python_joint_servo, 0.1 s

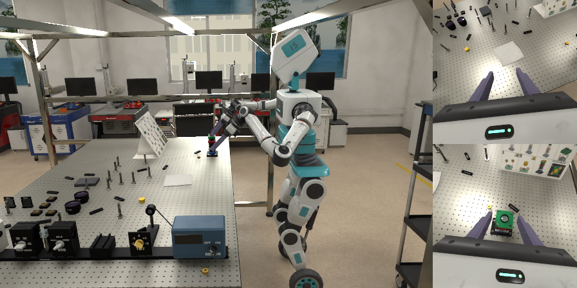R joints 47 66 -47 118 -131 71 47, 554 -325 164, 65 0 -76, 0 -100 0, 72. L joints 46 49 -31 127 -130 91 37, 524 216 233, 65 -17 -74, -25 -97 0, 65. Torso joints 375. Base. Camera 478 1824 741, 2 -96 -29, -100 -2 -2
right.servo_j([0.827, 1.154, -0.826, 2.055, -2.293, 1.236, 0.812])
right.gripper.move(0.072)
left.servo_j([0.796, 0.858, -0.543, 2.217, -2.264, 1.580, 0.644])
left.gripper.move(0.065)
torso.move(0.375)
base.move(0.000, 0.000, 0.000)

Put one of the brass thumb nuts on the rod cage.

right.servo_j([0.895, 1.155, -0.794, 2.078, -2.188, 1.328, 0.775])
right.gripper.move(0.044)
